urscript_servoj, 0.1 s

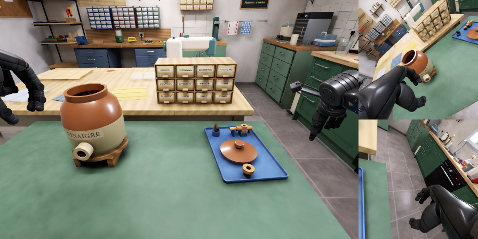R joints 115 39 -106 50 -107 69 -125, 717 -438 117, 0 0 -100, 77 -64 0, 47, tips 15 16 124, 24 78 125, 6 78 125, -10 40 66, -21 39 60. L joints 138 63 -81 104 92 -99 41, 465 307 323, 0 0 -100, -100 0 0, 36, tips 15 -21 124, 24 -72 125, 7 -73 125, -10 -40 66, -21 -39 59. Torso joints 166. Base. Camera 186 1 470, 86 5 -50, 5 -100 -1
servoj([2.0140, 0.6732, -1.8420, 0.8683, -1.8621, 1.2102, -2.1846]) # right
rq_move(130) # right
set_thumb([0.015, 0.016, 0.124]) # right
set_index([0.024, 0.078, 0.125]) # right
set_middle([0.006, 0.078, 0.125]) # right
set_ring([-0.010, 0.040, 0.066]) # right
set_little([-0.021, 0.039, 0.060]) # right
servoj([2.4090, 1.1001, -1.4179, 1.8095, 1.6096, -1.7210, 0.7137]) # left
rq_move(160) # left
set_thumb([0.015, -0.021, 0.124]) # left
set_index([0.024, -0.072, 0.125]) # left
set_middle([0.007, -0.073, 0.125]) # left
set_ring([-0.010, -0.040, 0.066]) # left
set_little([-0.021, -0.039, 0.059]) # left
set_torso([0.166])
set_base([0.000, 0.000, 0.0000])

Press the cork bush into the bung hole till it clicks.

servoj([2.0136, 0.6730, -1.8423, 0.8674, -1.8623, 1.2097, -2.1849]) # right
rq_move(129) # right
set_index([0.024, 0.077, 0.125]) # right
set_middle([0.006, 0.077, 0.125]) # right
set_ring([-0.010, 0.041, 0.066]) # right
set_little([-0.021, 0.039, 0.059]) # right
servoj([2.4086, 1.0992, -1.4179, 1.8090, 1.6100, -1.7208, 0.7143]) # left
set_thumb([0.015, -0.022, 0.124]) # left
set_index([0.024, -0.071, 0.125]) # left
set_middle([0.006, -0.072, 0.125]) # left
set_little([-0.021, -0.039, 0.058]) # left
set_base([0.000, 0.039, -0.0277])
